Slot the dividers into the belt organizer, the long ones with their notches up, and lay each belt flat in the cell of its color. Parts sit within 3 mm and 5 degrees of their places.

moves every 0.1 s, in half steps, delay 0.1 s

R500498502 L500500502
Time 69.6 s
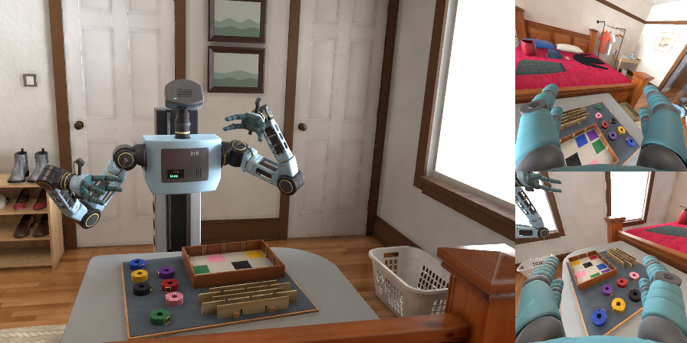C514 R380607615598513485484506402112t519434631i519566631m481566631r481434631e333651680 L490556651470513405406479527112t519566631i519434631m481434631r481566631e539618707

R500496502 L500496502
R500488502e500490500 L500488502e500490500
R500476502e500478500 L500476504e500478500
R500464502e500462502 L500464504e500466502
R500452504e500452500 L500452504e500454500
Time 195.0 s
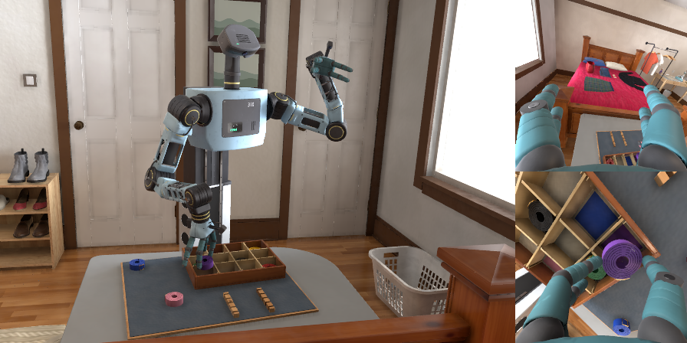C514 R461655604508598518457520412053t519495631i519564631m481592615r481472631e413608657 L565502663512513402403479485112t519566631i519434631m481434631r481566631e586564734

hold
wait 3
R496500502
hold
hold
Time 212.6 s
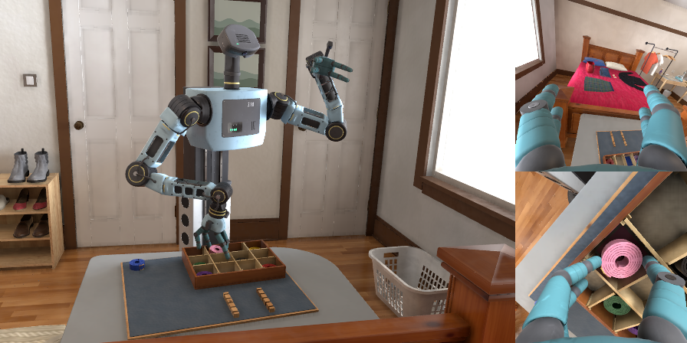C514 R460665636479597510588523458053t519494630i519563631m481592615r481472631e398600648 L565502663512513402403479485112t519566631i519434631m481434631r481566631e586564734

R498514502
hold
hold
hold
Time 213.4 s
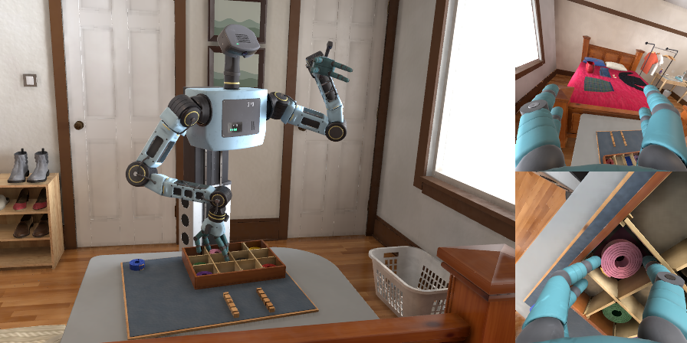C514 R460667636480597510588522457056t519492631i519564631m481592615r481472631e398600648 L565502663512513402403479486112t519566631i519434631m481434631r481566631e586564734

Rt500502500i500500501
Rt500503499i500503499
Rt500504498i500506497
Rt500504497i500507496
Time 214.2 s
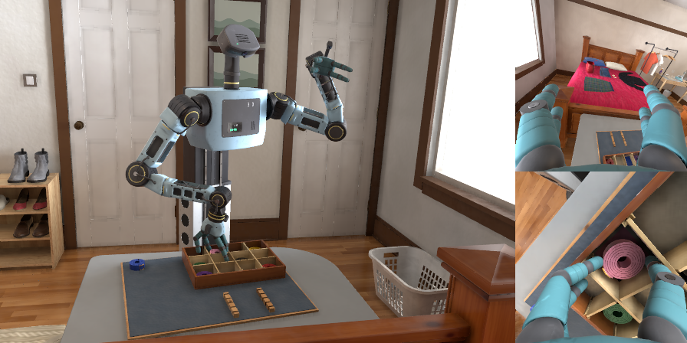C514 R460668636480597510588523457055t519495629i519567630m481592615r481472631e398600648 L565502663512513402403479486112t519566631i519434631m481434631r481566631e586564734

Rt499496503i500505498
Rt500495503i500504499
Rt501495502i500501500
Rt500494502i500500501
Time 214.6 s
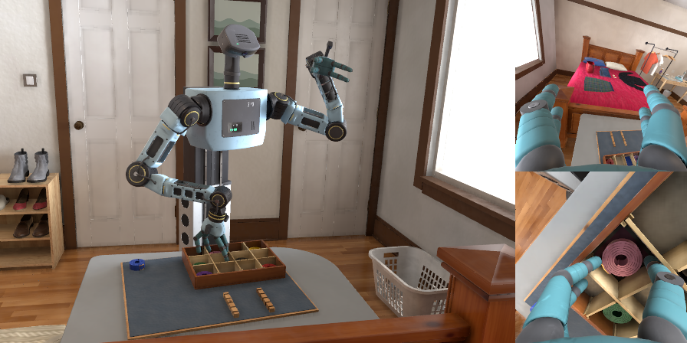C514 R460667636480597510588523457057t518492632i519565631m481592615r481472631e398600648 L565502663512513402403479486112t519566631i519434631m481434631r481566631e586564734

Rt500494500
Rt500496499i500502500
Rt499497498i500505498
Rt499499499i500507497
Rt499500500i500507496
Rt500501502i500506497
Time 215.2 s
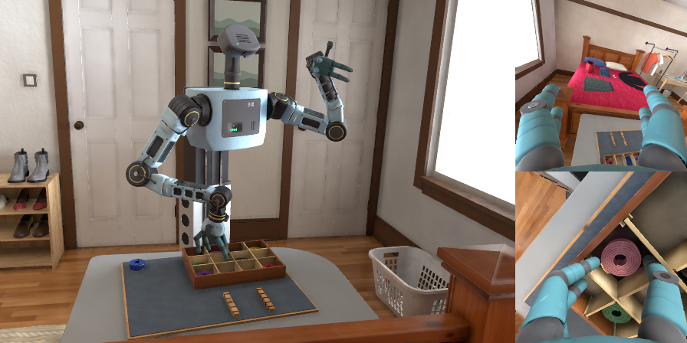C514 R460667636480597510588523457058t517492629i519566632m481592615r481472631e398600648 L565502663512513402403479486112t519566631i519434631m481434631r481566631e586564734

Rt500502503i500505497
Rt501503502i500506496
Rt501501502
Rt501500501
Rt500498499i500505498
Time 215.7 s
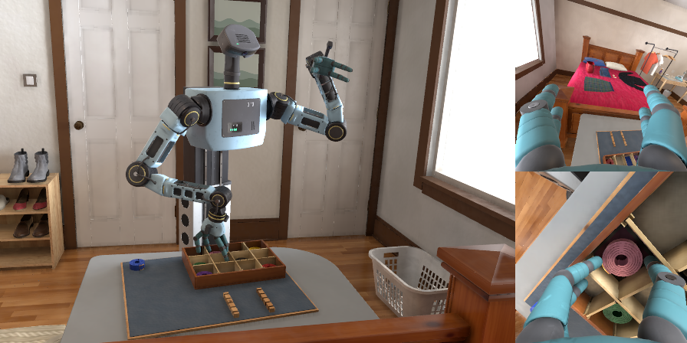C514 R460668636480597510588523458055t518495632i519566630m481592615r481472631e398600648 L565502663512513402403479486112t519566631i519434631m481434631r481566631e586564734

Rt500496498i500500501
Rt500493498i500496503
R500496500t499493498i500496503
R498482500t499494499i500496502
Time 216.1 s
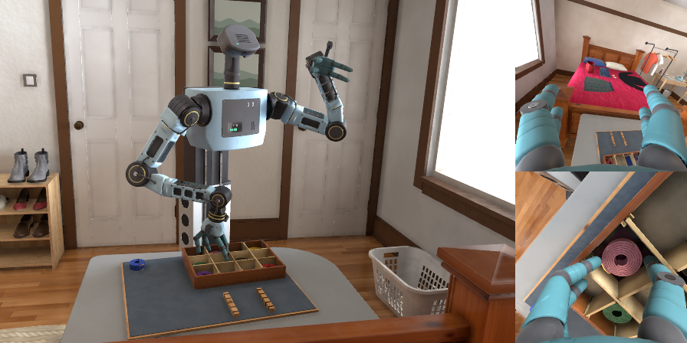C514 R460667636480597510588522457057t518492630i519565631m481592615r481472631e398600648 L565502663512513402403479486112t519566631i519434631m481434631r481566631e586564734

R496462502t499497501i500501500
R496438502t500501503i500503498
R496422500500498500500t500504502i500504498
R479426492500492498500t501504501
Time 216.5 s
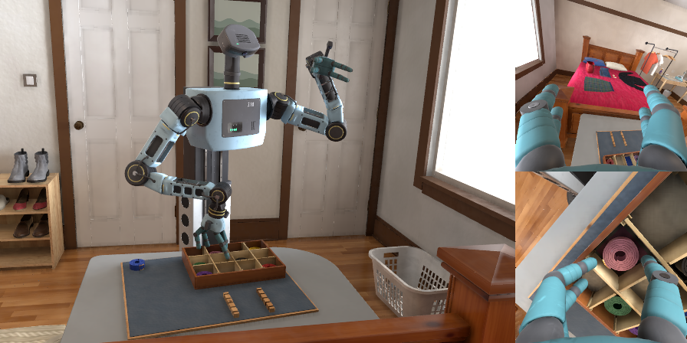C514 R460661636480598510588522457060t517488631i519564632m481592615r481472631e397599648 L564502663512513402403479486112t519566631i519434631m481434631r481566631e586564734

R456444485500484496500t501502500
R422470473499474492500
R395490462499466490500e400392486
R378502456499460488500e394366491
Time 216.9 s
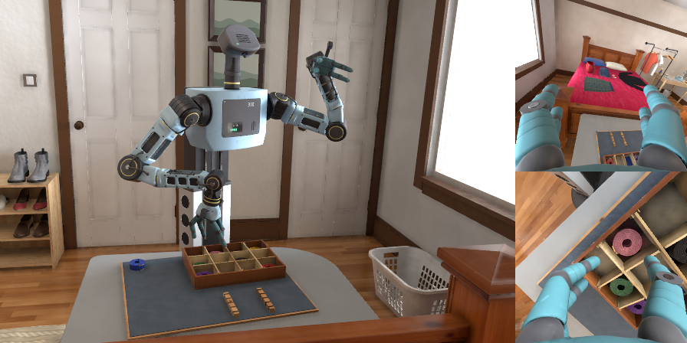C514 R452652633483598508592519466059t518491631i519566631m481592615r481472631e385588645 L565502663512513402403479486112t519566631i519434631m481434631r481566631e586564734

R376504457499458488500e408360505
R384504458499458488500e436402570
R390502457499460488500e479466658
R384504458497462490500e519512705
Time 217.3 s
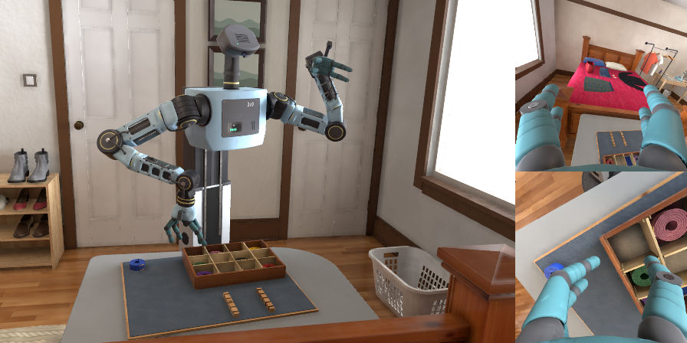C514 R435653627488599505598512486059t518491631i519566631m481592615r481472631e373571648 L564502663512513402403479486112t519566631i519434631m481434631r481566631e586564734

R374506461497460490500e545526690
R368508461497458490500e547518637
R368510459497458490500e539514586
R378524460497462490500e532522547
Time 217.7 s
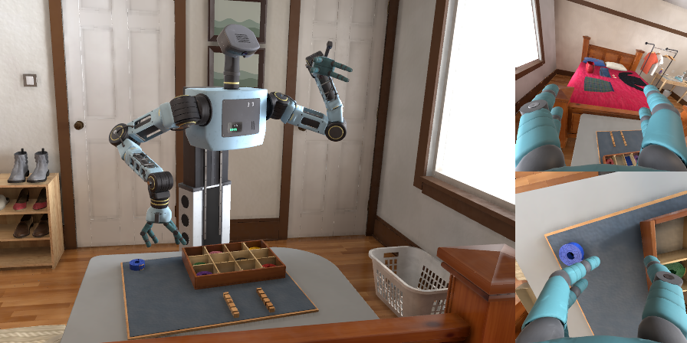C514 R415653619495600502599505509059t518491631i519566631m481592615r481472631e377573677 L565502664512513402403479486112t519566631i519434631m481434631r481566631e586564734

R395542464499466490500e533538522
R424558475499474492500e535550508
R454566487500484496500e540556501
R481556496e534546502
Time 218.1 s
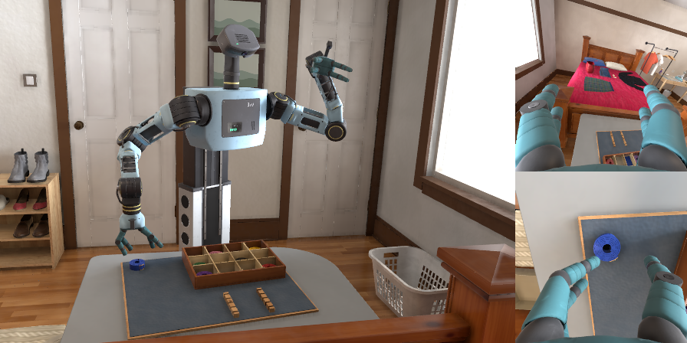C514 R395660612502600501595498531059t518491631i519566631m481592615r481472631e384580683 L564502663512513402403479486112t519566631i519434631m481434631r481566631e586564734

Re524530501
hold
hold
hold
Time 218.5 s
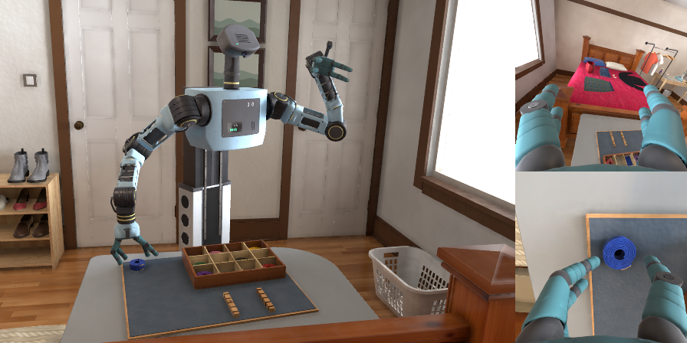C514 R394665612501600501595498533059t518491631i519566631m481592615r481472631e387583683 L564502663512513402403479486112t519566631i519434631m481434631r481566631e586564734

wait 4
R502500500
hold
hold
hold
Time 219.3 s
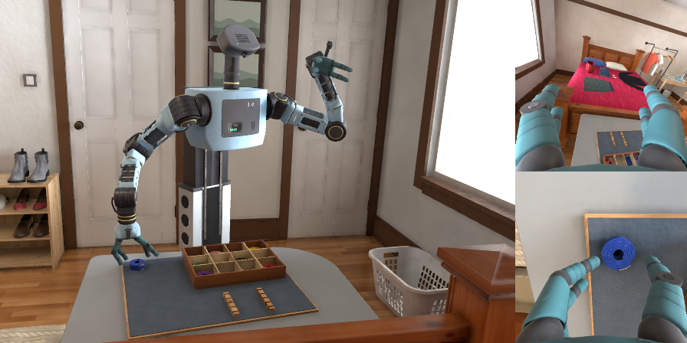C514 R394666612501600501595498532059t518491631i519566631m481592615r481472631e387584683 L564502663512513402403479486112t519566631i519434631m481434631r481566631e586564734

R498514502e514514502
R498528502e527528503
R500536502e528530501
R502534500e520522498
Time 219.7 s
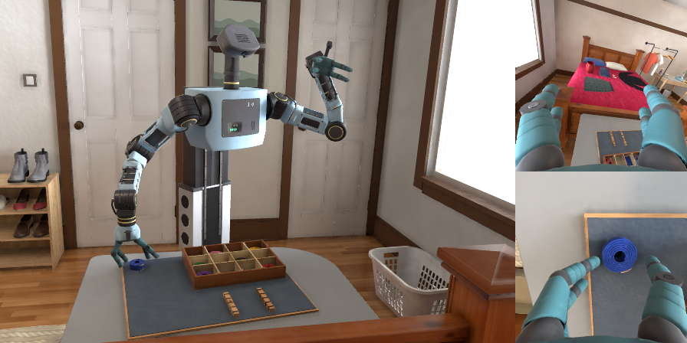C514 R394669612502600501595498532059t518491631i519566631m481592615r481472631e390587683 L564502663512513402403479486112t519566631i519434631m481434631r481566631e586564734

R500522500e510512497
hold
hold
hold
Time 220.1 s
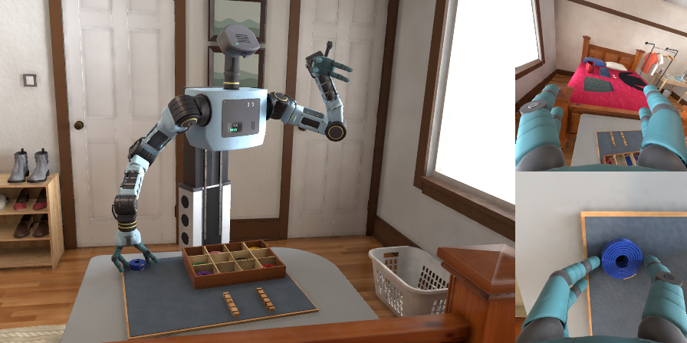C514 R394672612501600501595498532059t518491631i519566631m481592615r481472631e391589682 L564502663512513402403479486112t519566631i519434631m481434631r481566631e586564734

Rt500504499i500498500
hold
Ri500497500
Rt501503498i500497500
Rt501503498i500495501
Rt501504497i500493501
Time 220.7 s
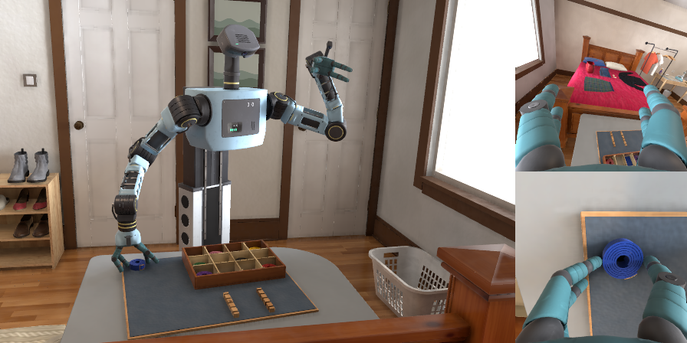C514 R394672612501600501595498532055t518494630i519565630m481592615r481472631e391589682 L564502663512513402403479486112t519566631i519434631m481434631r481566631e586564734

Ri500492503
Ri500490503
Rt499504499i500493503
hold
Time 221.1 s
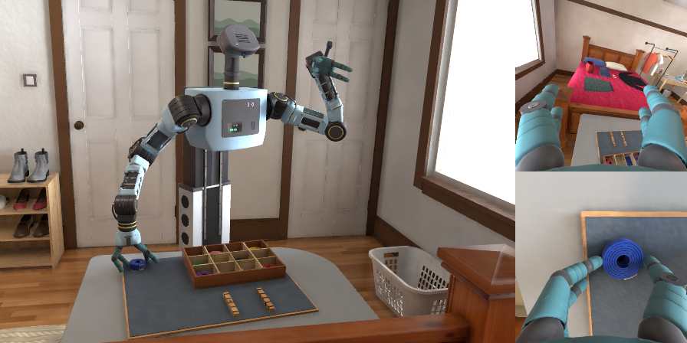C514 R394672612501600501595499532054t519494629i519564631m481592615r481472631e391589682 L564502663512513402403479486112t519566631i519434631m481434631r481566631e586564734

hold
R500470502
R502440500e502490518
R518410498498494500500e513496525
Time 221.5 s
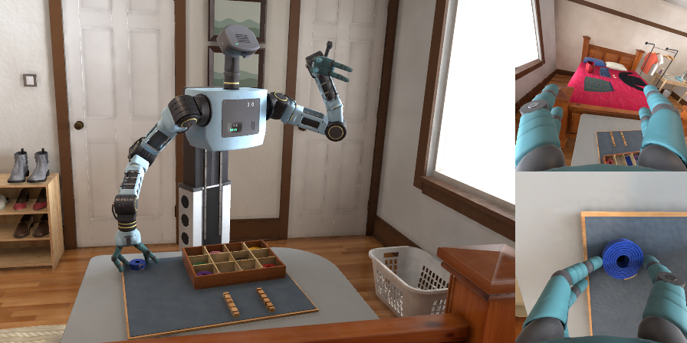C514 R394670612501600501595499532054t518494630i519564631m481592615r481472631e391587683 L564502663512513402403479485112t519566631i519434631m481434631r481566631e586564734

R539402493498490500500e531514522
R575422487496480502500e531524508
R605452481495474507500e525528491
R624478477493468507500e517530474
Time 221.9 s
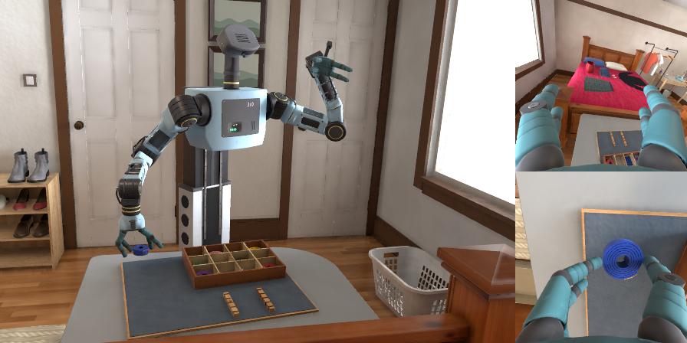C514 R402655610500600499592500539054t518494630i519564631m481592615r481472631e395590686 L564502663512513402403479485112t519566631i519434631m481434631r481566631e586564734

R630490474493466507500e513532460
R632496474493466507500e510534446
R632496476493466507500e506532433
R632496476493466507500
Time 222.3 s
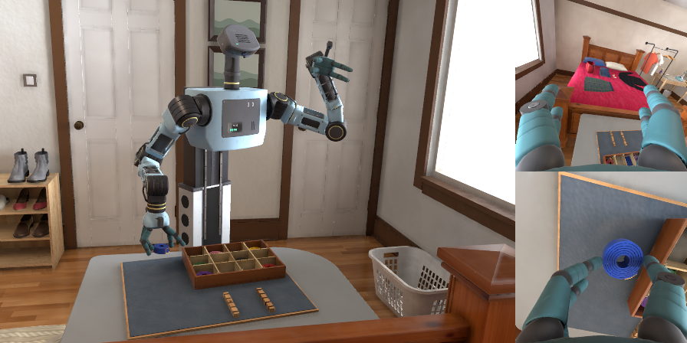C514 R421654606496600495584506554054t518495630i519564631m481592615r481472631e397594681 L565502663512513402403479485112t519566631i519434631m481434631r481566631e586564734

R632498476493466507500
R632498476493466507500
R632498476493466507500
R632496476493466505500e565540420
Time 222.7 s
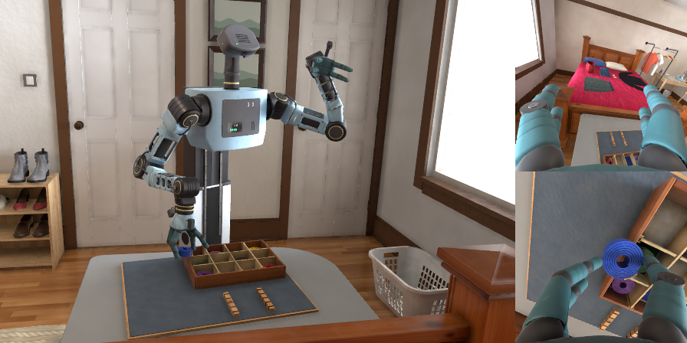C514 R444654602492599490571513569054t518495630i519564631m481592615r481472631e400601667 L565502663512513402403479485112t519566631i519434631m481434631r481566631e586564734

R632496476493466505500e575536424
R630496476493466505500e582532428
R626498479493466507500e584524431
R605504481495472505500
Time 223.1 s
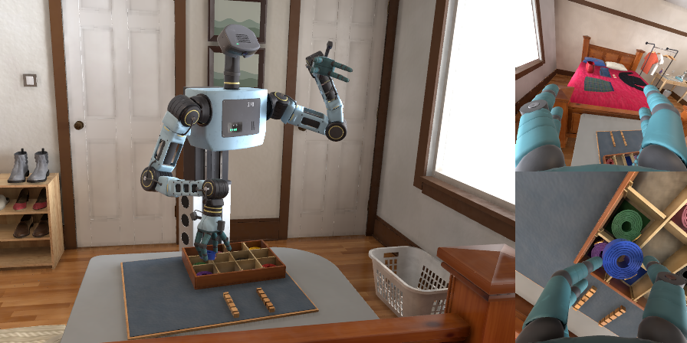C514 R466653597490598484556519581054t518495630i519564631m481592615r481472631e412607654 L565502663512513402403479485112t519566631i519434631m481434631r481566631e586564734

R579510486496478502500
R545510493
R520506498
hold
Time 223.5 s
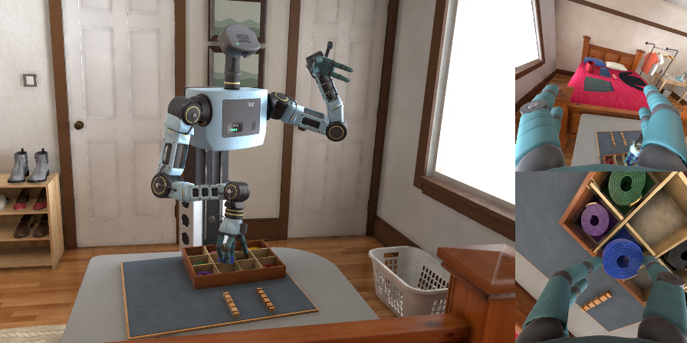C514 R482655594490597480543523587054t518495630i519565631m481592615r481472631e422609646 L565502663512513402403479485112t519566631i519434631m481434631r481566631e586564734

hold
hold
hold
hold
hold
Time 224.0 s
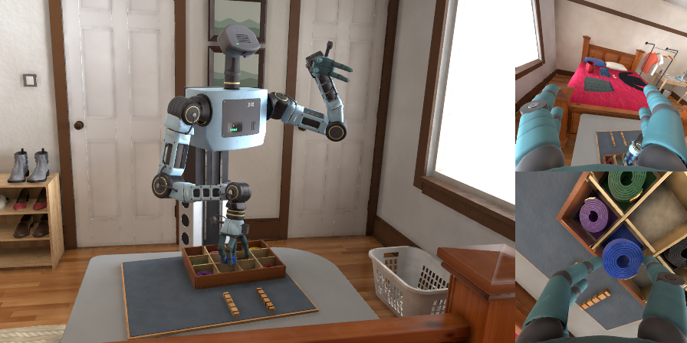C514 R482655594491597480543522588054t518495630i519565631m481592615r481472631e422609646 L565502663512513402403479486112t519566631i519434631m481434631r481566631e586564734

R496500500
hold
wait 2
R500520502
R500540502
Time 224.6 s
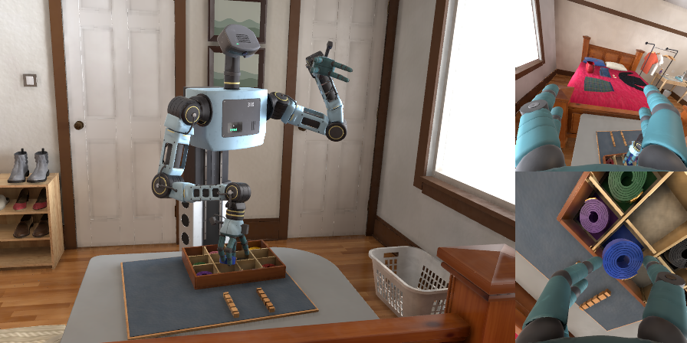C514 R482655594491597480543522588054t518495630i519565631m481592615r481472631e422609646 L565502663512513402403479486112t519566631i519434631m481434631r481566631e586564734

R500552502
R500550502
R498540500
R498530500
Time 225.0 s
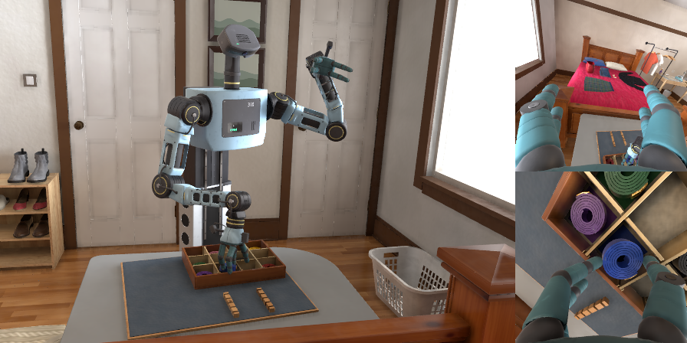C514 R482664594490597480543523588054t518495630i519564631m481592615r481472631e422609646 L565502663512513402403479486112t519566631i519434631m481434631r481566631e586564734

R498520500
R498512500
R498506500
hold
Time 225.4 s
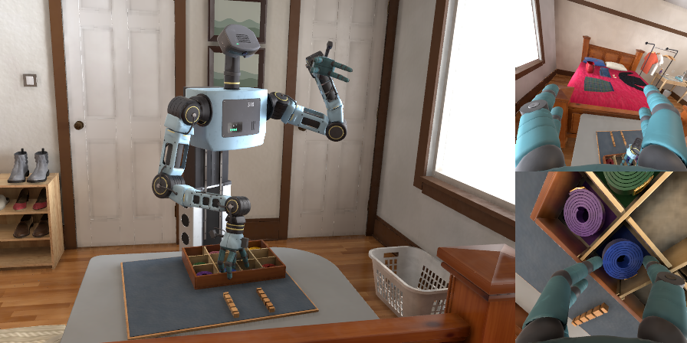C514 R482667594490597480543522588054t518495630i519564631m481592615r481472631e422609646 L565502663512513402403479486112t519566631i519434631m481434631r481566631e586564734

hold
hold
Rt500497501i500504499
Rt500496502
Rt500495502i500504499
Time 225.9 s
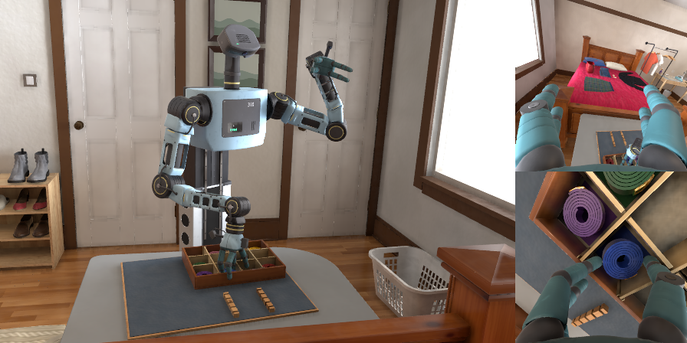C514 R482667594491597480543522588056t518493630i519566631m481592615r481472631e422609646 L565502663512513402403479486112t519566631i519434631m481434631r481566631e586564734

Ri500505499
R500500500i500506497
Rt500497501i500508496
Ri500509495
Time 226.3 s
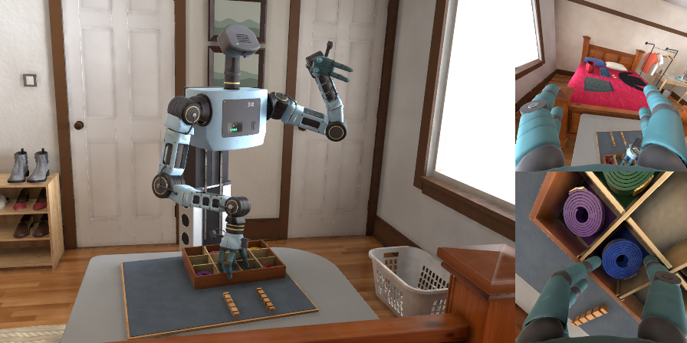C514 R482667594490597480543523588057t518493631i519566631m481592615r481472631e422609646 L565502663512513402403479486112t519566631i519434631m481434631r481566631e586564734

Rt500498500i500510495
Ri500512494
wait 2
Rt500496502i500510495
Rt500495503e482492470
Rt500494503i500509496e466478434
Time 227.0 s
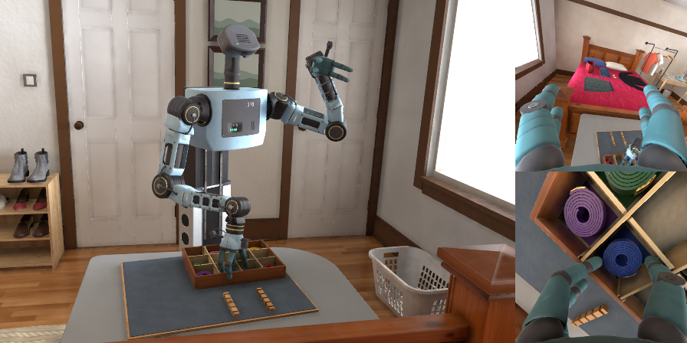C514 R482667594490597479542523588057t518494630i519567630m481592615r481472631e422609646 L565502663512513402403479486112t519566631i519434631m481434631r481566631e586564734

Rt500494503i500508496e456464407
R500500500502500498500e461454396
Ri500508496e469448397
Rt500495501i500508497e480444400
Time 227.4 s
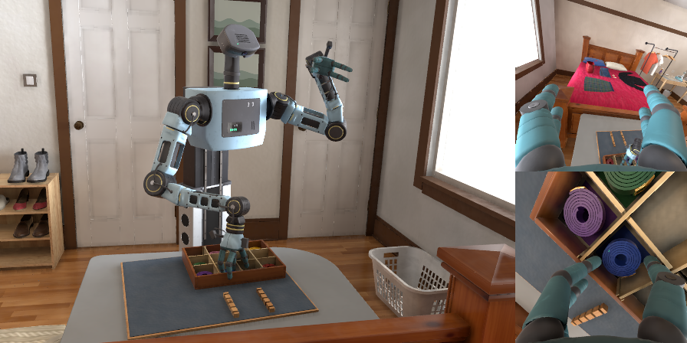C514 R482667594491597479542523588057t518493631i519566630m481592615r481472631e415603629 L564502663512513402403479486112t519566631i519434631m481434631r481566631e586564734

Rt500496500i500507497e489440405
R498488500502502500500t500497499e493448424
R496468500i500508496
R498442500t500498500
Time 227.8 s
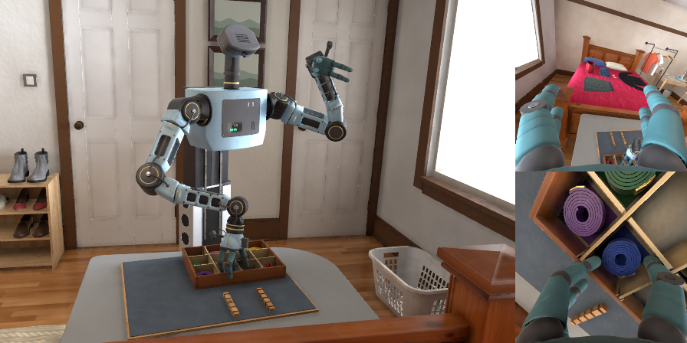C514 R482666594491597479542523588059t518492630i519567630m481592615r481472631e413594616 L565502663512513402403479485112t519566631i519434631m481434631r481566631e586564734

R498422502t500501500i500507497e488470471
R490412501500500502500t500503500i500504499
R480412498500496504500i500501500
R449424492499488510500i500498502
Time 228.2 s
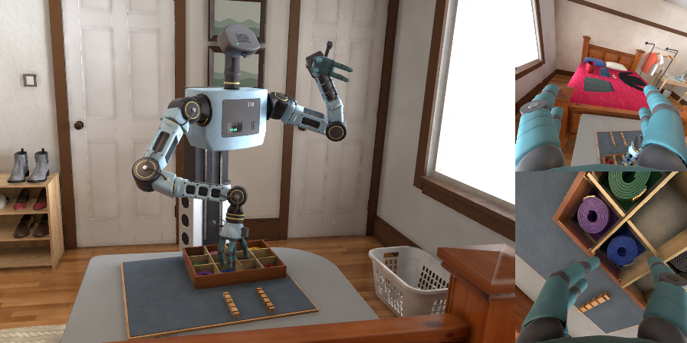C514 R482656594491597479542523588063t518492630i519571628m481592615r481472631e411590613 L564502663512513402403479486112t519566631i519434631m481434631r481566631e586564734

R413438484496478519500i500496502
R385452480495470525500
R370458477493468529500
R366462478493466529500
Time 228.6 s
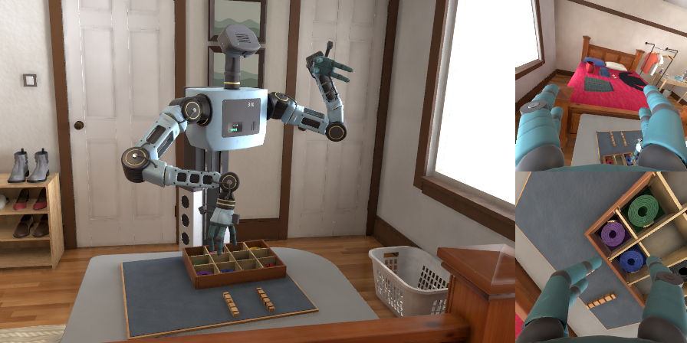C514 R467644591484596475528528592059t518493630i519569630m481592615r481472631e399575608 L565502663512513402403479486112t519566631i519434631m481434631r481566631e586564734

R366464478494466531500
R368464478494466531500
R368466478494466531500
R366464478493466529500
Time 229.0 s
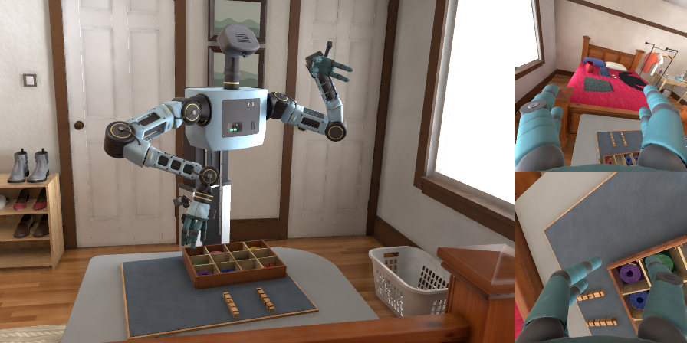C514 R445638587474591467504535594059t518493630i519568630m481592615r481472631e390551605 L564502663512513402403479486112t519566631i519434631m481434631r481566631e586564734

R366464478493466529500
R366464478493466529500
R368464478494466531500
R368464478494466531500
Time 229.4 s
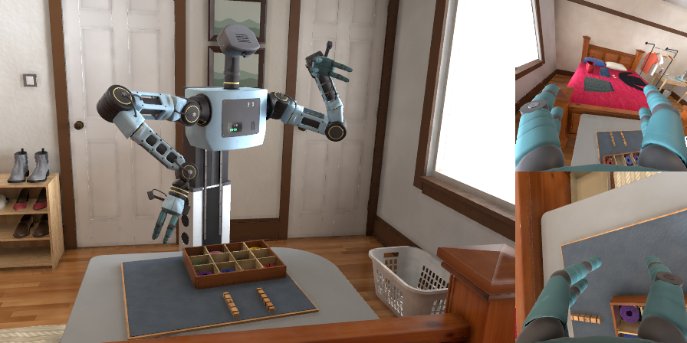C514 R425633583468585459482537591059t518493630i519568630m481592615r481472631e391530605 L564502663512513402403479486112t519566631i519434631m481434631r481566631e586564734

R368464478493466529500
R367466480493466529500
R369466480493468529500
R383470484495472527500
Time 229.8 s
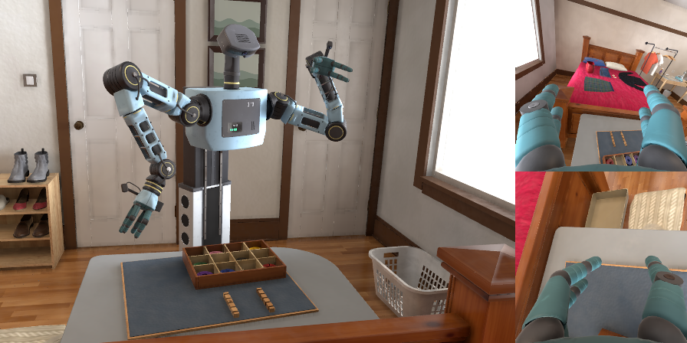C514 R403627579464578449458536583059t518493630i519568630m481592615r481472631e396513608 L564502663512513402403479486112t519566631i519434631m481434631r481566631e586564734

R404474485494476521500
R437482492498484514500
hold
R488496501
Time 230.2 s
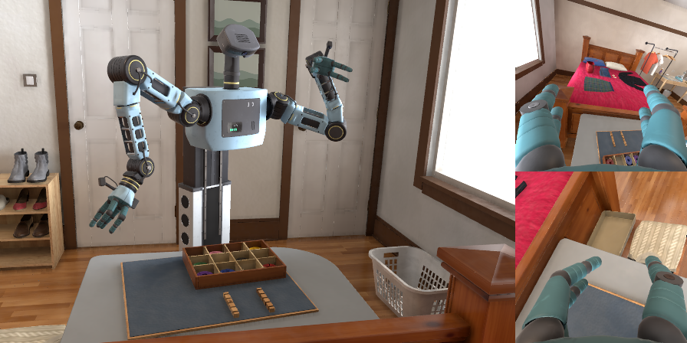C514 R385622576463571441441531575059t518493630i519568630m481592615r481472631e399507610 L564502663512513402403479486112t519566631i519434631m481434631r481566631e586564734

hold
hold
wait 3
R502498502
hold
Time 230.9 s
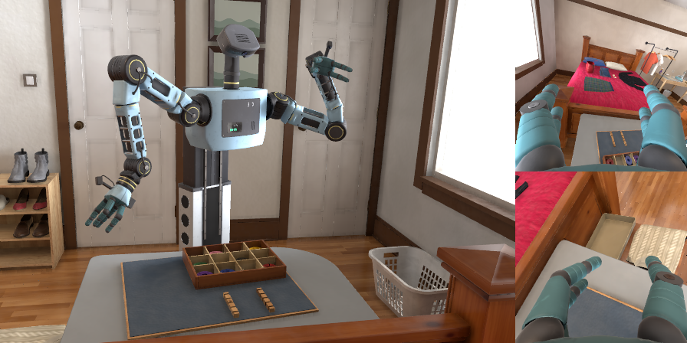C514 R384622576462571441441531574059t518493630i519568630m481592615r481472631e399507610 L564502663512513402403479486112t519566631i519434631m481434631r481566631e586564734

hold
hold
Rt500504498i500499500
Rt500507497
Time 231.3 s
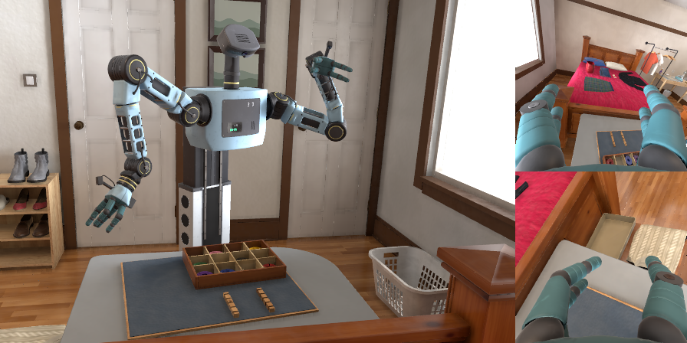C514 R384622576462571441441530574058t518494630i519568630m481592615r481472631e399507610 L564502663512513402403479485112t519566631i519434631m481434631r481566631e586564734

hold
hold
hold
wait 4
R527508509498496500500
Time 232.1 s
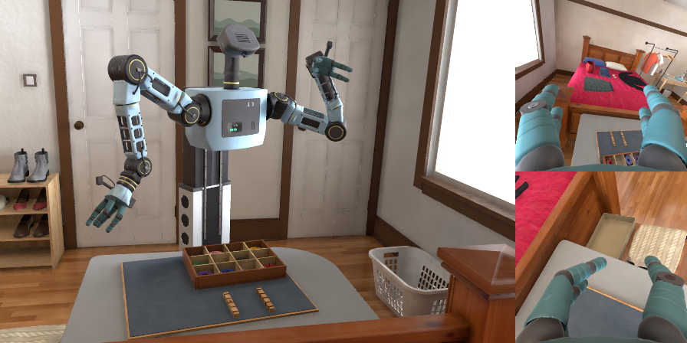C514 R384622576462571441441531574051t518500627i519567630m481592615r481472631e399507610 L564502663512513402403479485112t519566631i519434631m481434631r481566631e586564734

R556518517500492500500
R590528525502486498500e480544486
R608534529504482498500
R620538530507480495500
